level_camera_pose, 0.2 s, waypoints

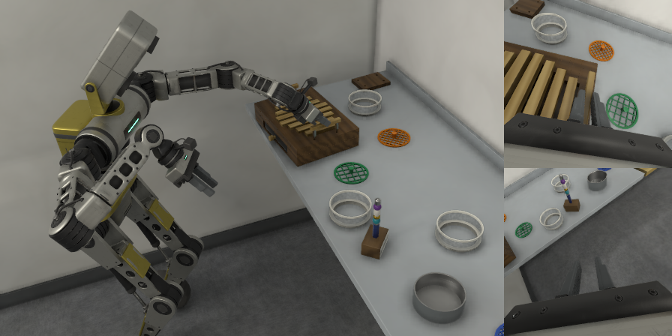R -187 926 1134, 66 75 -11, -16 0 -99, 26. L 157 1036 1580, 64 72 28, 41 0 -91, 12. Base. Camera 1174, -5 61 79, 100 8 0
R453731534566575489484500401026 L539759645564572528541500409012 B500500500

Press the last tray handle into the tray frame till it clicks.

L539759645564572528541500409000
